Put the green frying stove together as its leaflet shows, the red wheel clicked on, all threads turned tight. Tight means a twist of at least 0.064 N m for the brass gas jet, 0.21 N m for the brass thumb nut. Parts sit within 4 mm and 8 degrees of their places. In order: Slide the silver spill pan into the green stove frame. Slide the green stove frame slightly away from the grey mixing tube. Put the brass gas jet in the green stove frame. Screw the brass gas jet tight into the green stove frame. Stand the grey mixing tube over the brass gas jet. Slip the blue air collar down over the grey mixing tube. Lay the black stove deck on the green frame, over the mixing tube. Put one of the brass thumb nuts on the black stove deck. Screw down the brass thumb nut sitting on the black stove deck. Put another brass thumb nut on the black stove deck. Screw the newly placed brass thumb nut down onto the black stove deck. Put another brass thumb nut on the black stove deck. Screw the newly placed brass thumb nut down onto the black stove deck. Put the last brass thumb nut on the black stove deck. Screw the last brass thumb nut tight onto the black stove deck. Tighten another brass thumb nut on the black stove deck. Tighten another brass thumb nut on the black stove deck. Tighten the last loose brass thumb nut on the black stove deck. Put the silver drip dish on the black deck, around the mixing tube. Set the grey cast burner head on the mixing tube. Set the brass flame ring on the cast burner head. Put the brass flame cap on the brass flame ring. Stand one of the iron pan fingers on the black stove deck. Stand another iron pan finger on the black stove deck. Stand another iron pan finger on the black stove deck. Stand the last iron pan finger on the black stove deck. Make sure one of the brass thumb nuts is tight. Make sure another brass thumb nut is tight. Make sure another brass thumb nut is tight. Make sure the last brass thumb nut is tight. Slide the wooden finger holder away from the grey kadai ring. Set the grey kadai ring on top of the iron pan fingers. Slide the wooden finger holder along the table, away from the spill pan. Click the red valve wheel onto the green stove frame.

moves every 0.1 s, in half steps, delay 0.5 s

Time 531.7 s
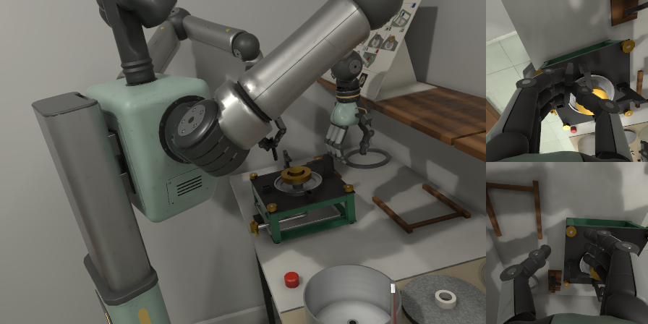C523 R557608489500600500406500466051t500465645i523533646m500534647r477533647e553511418 L504609532501600504600500496004t500513644i523491646m500491646r477491646e447512571

L473492456496422506500
L473494456496422506500
L475498460498422506500
L477504461498420506500e516510497
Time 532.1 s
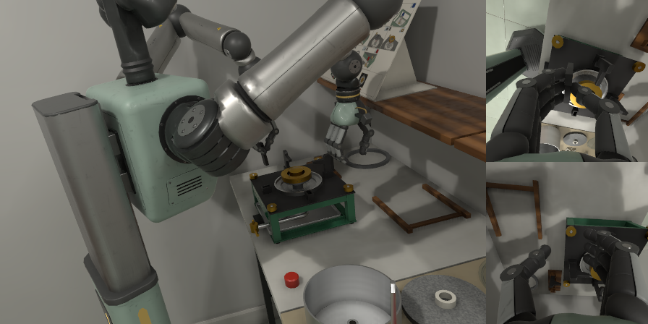C523 R557608489500600500406500466051t500465645i523533646m500534647r477533647e553510418 L499607521499600499584502553004t500513644i523491646m500491646r477491646e448510569

L480512465498422506500e514512499
L482518471499426508500
L489524481498442506500
L493528490500460504500
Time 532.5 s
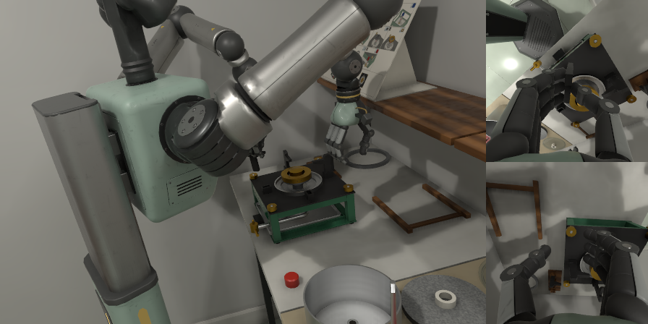C523 R557608489500600500406500466051t500465645i523533646m500534647r477533647e553510418 L494606512496600496547506588004t500513644i523491646m500491646r477491646e450511568

L496518496500478504500
hold
hold
hold
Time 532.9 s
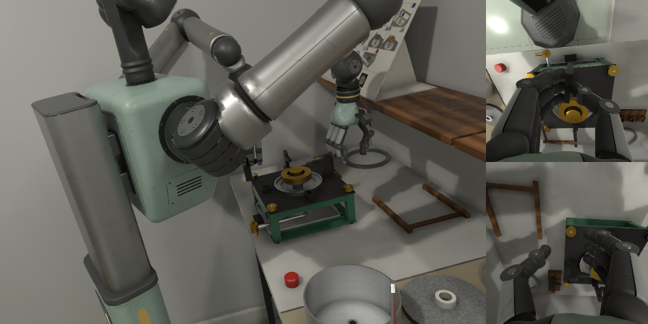C523 R557608489500600500406500466051t500465645i523533646m500534647r477533647e553510418 L490610505494599492488507599004t500513644i523491646m500491646r477491646e454516569

hold
L498498500
hold
L496498500
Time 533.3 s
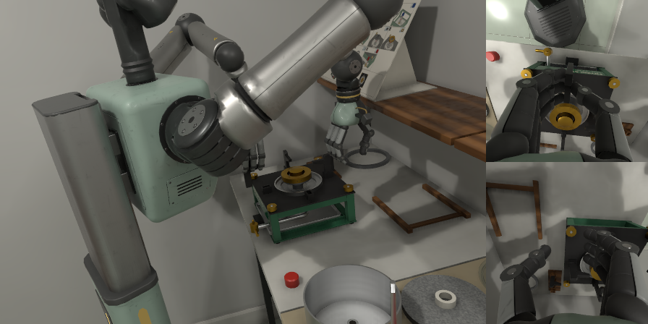C523 R557608489500600500406500466051t500465645i523533646m500534647r477533647e553510418 L490613504492599492478507597004t500513644i523491646m500491646r477491646e456518569

L496498500
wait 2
L520502505499500488500
L541504509498502476500
L545504511500502474500
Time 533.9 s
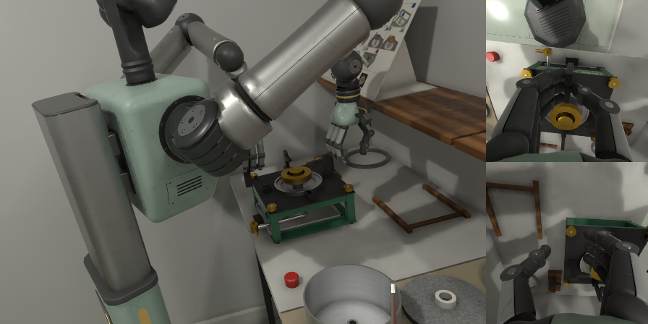C523 R557608489500600500406500466051t500465645i523533646m500534647r477533647e553510418 L489613505492599492478507597004t500513644i523491646m500491646r477491646e455518569

L539504511501502478500
L522502507499500486500e492504507
L506500500
hold
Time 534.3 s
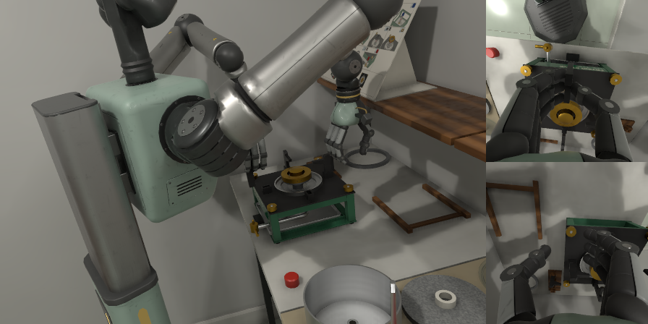C523 R557608489500600500406500466051t500465645i523533646m500534647r477533647e553510418 L494613506501600491480509598004t500513644i523491646m500491646r477491646e454519571

L498498498
hold
L498500500500502500500
L498502498500502502500
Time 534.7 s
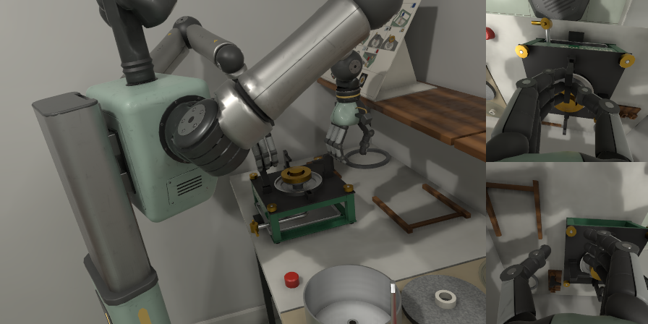C523 R557608489500600500406500466051t500465645i523533646m500534647r477533647e553510418 L500614508512599491481511598004t500513644i523491646m500491646r477491646e453519572

L498504498
L498506498
L494504498
L492502497
L500498500
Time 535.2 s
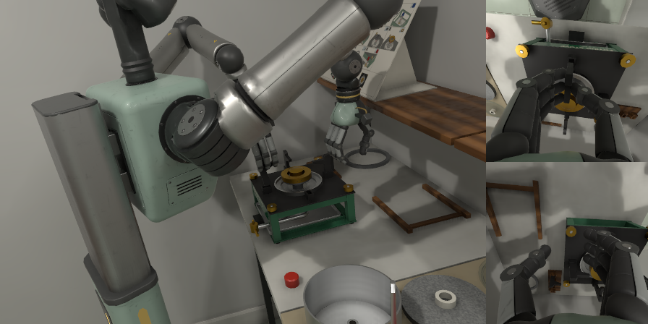C523 R557608489500600500406500466051t500465645i523533646m500534647r477533647e553510418 L500615507511599491482511598004t500513644i523491646m500491646r477491646e453520572

hold
hold
hold
hold
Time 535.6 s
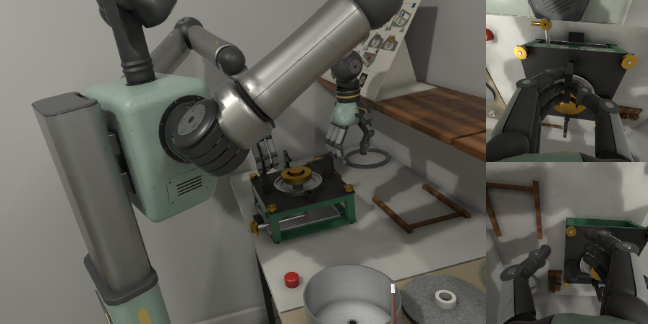C523 R557608489500600500406500466051t500465645i523533646m500534647r477533647e553510418 L500616507511599491482511598004t500513644i523491646m500491646r477491646e454520572

hold
hold
L494500498
L492500497502498498500
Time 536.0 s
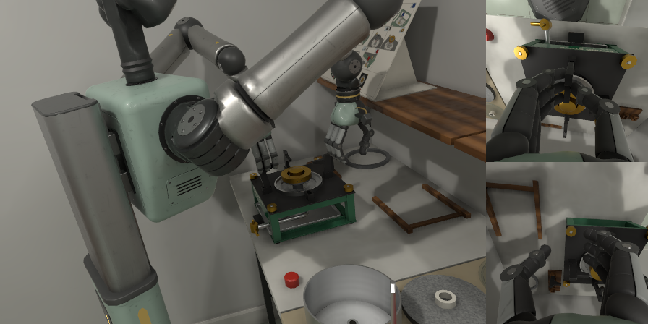C523 R557608489500600500406500466051t500465645i523533646m500534647r477533647e553510418 L500616507510599491482511598004t500513644i523491646m500491646r477491646e454521572

L490500497
L492500499500500500500
L492500499
hold
L494498498
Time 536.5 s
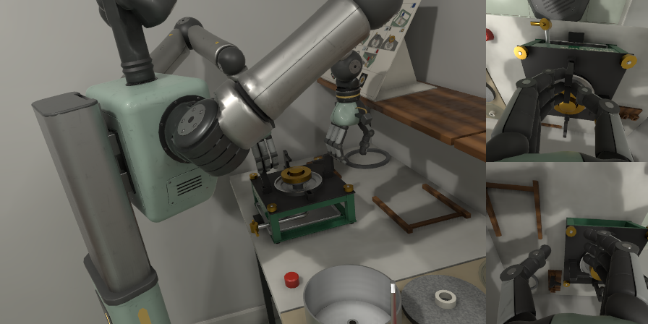C523 R557608489500600500406500466051t500465645i523533646m500534647r477533647e553510418 L500616507511599491482511598004t500513644i523491646m500491646r477491646e454520572

hold
L498498498
hold
hold
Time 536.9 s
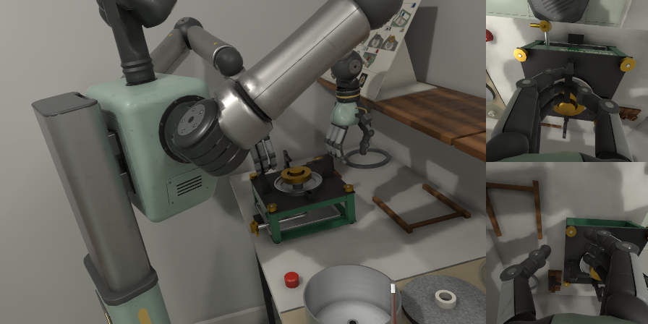C523 R557608489500600500406500466051t500465645i523533646m500534647r477533647e553510418 L499616507511599492481511598004t500513644i523491646m500491646r477491646e454521572

hold
hold
hold
hold
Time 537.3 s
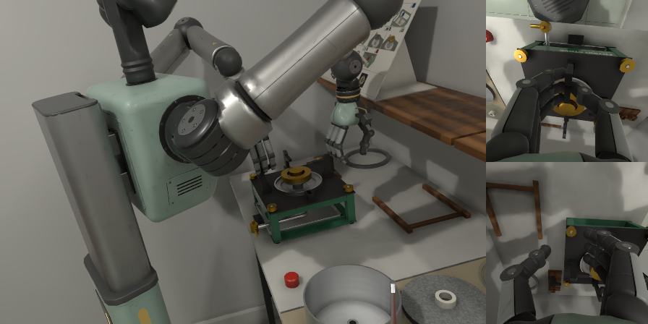C523 R557608489500600500406500466051t500465645i523533646m500534647r477533647e553510418 L498616507512599492481511598004t500513644i523491646m500491646r477491646e454521572

L500500500498500504500
L504502500497500510500
L506504502497500512500
L508506501497500514500
L508506499497500514500
L506506500497500512500
L504508500499500510500
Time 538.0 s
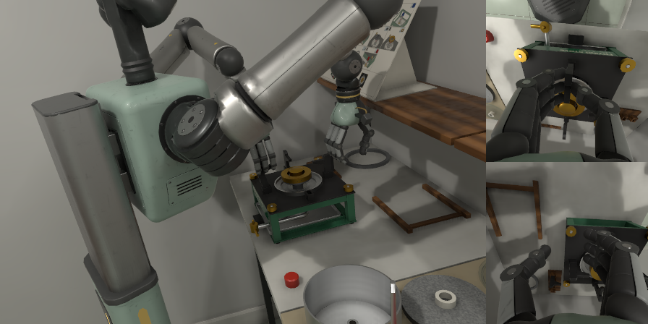C523 R557608489500600500406500466051t500465645i523533646m500534647r477533647e553510418 L499617507508599490481511598004t500513644i523491646m500491646r477491646e454521572

L504508500499500510500
L504508500499500508500
L502508500498500506500
L500508500
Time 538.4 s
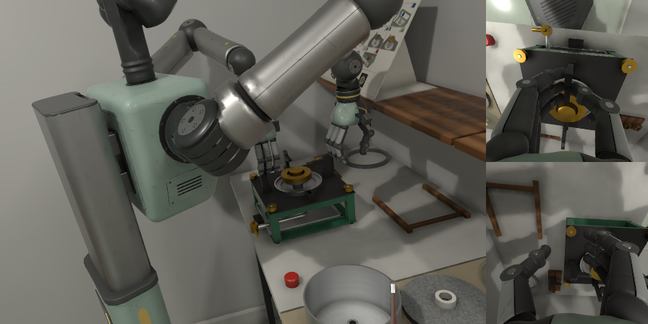C523 R557608489500600500406500466051t500465645i523533646m500534647r477533647e553510418 L501618508498599488480512597004t500513644i523491646m500491646r477491646e458523571

L498504500
hold
hold
L498502500t500488495i500508497m500507497r500506498
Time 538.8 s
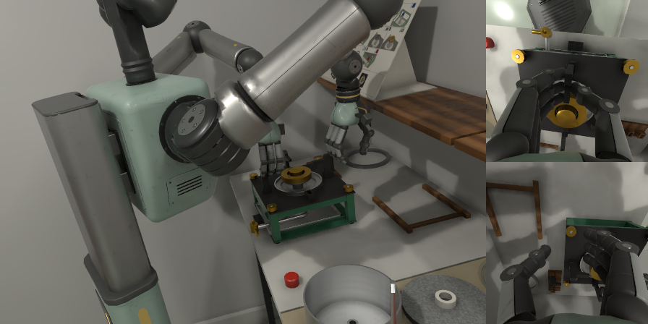C523 R557608489500600500406500466051t500465645i523533646m500534647r477533647e553510418 L502621508492599487479511597004t500513644i523491646m500491646r477491646e461525569

Lt500499500i500501500m500501500r500501500
Lt500501500i500499500m500499500r500499500
hold
Lt500501500i500499500m500499500r500499500
hold
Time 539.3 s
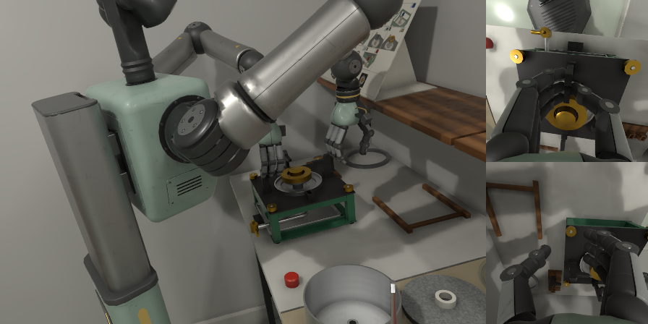C523 R557608489500600500406500466051t500465645i523533646m500534647r477533647e553510418 L502621508492599487479511597004t500513644i523491646m500491646r477491646e461525569

Lt500504500i500496500m500496500r500496500
Lt500506500i500492500m500493500r500493500
Lt500507500i500494500m500494500r500494500
Lt500503500
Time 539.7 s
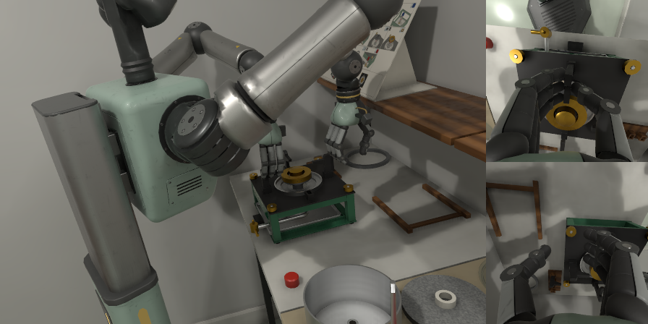C523 R557608489500600500406500466051t500465645i523533646m500534647r477533647e553510418 L502622508492599487479511597008t500515644i523489647m500489647r477489646e461525569

L498498498
Lt500499501
L496498500
L496496504t500499500
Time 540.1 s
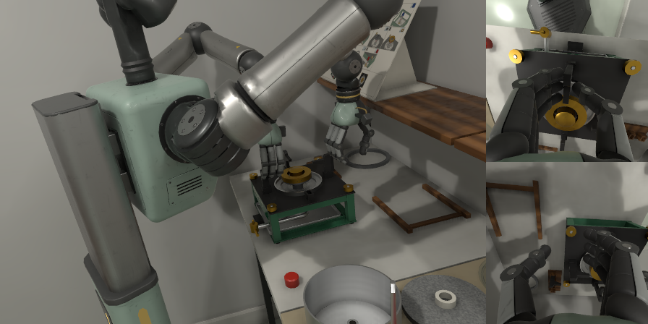C523 R557608489500600500406500466051t500465645i523533646m500534647r477533647e553510418 L502622508492599487479511597016t500518644i523485647m500485647r477485646e461525569

L496484506t500499500
L498466502
L498462500
L498478498
hold
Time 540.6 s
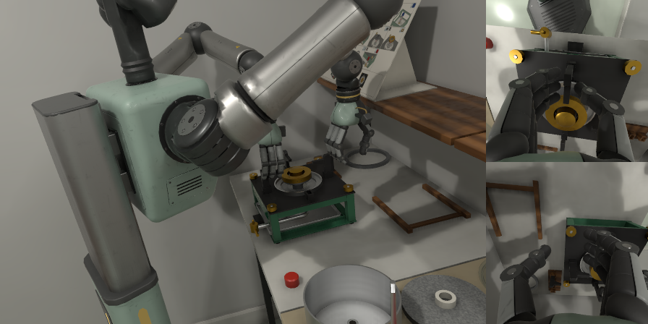C523 R557608489500600500406500466051t500465645i523533646m500534647r477533647e553510418 L502622508492599487479511597020t500520645i523482647m500482647r477483647e460525569

hold
L498500500
hold
L498498500500502500500
